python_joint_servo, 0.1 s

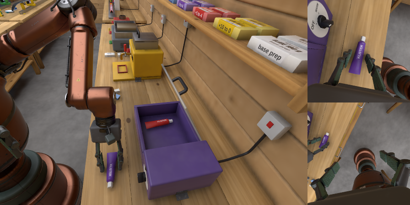R joints 113 42 -72 88 -68 98 -107, 482 12 1127, 0 0 -100, 0 -100 0, 138. L joints -54 144 47 117 109 -33 3, 581 252 909, 23 -27 -93, -76 -66 0, 52. Torso joints 336. Camera 830 93 1471, -36 66 -66, 84 54 7
right.servo_j([1.967, 0.740, -1.263, 1.543, -1.185, 1.717, -1.875])
right.gripper.move(0.138)
left.servo_j([-0.936, 2.505, 0.827, 2.044, 1.911, -0.570, 0.045])
left.gripper.move(0.052)
torso.move(0.336)

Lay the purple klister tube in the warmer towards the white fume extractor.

left.servo_j([-0.937, 2.508, 0.823, 2.046, 1.905, -0.563, 0.051])
